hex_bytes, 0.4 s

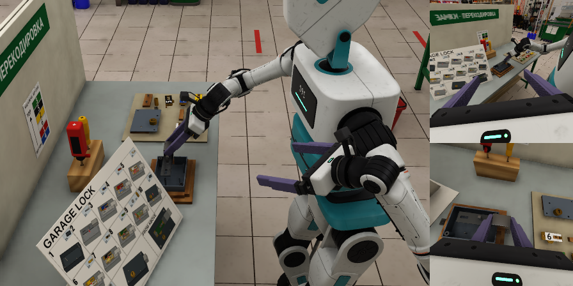R -151 970 1298, -63 78 2, 2 -1 100, 50. L 155 724 903, -64 41 65, 67 -13 74, 128. Base. Camera 1043, 0 59 81, 100 0 0

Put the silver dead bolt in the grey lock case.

7F278D811800800800B0E800800800800800800000800800800
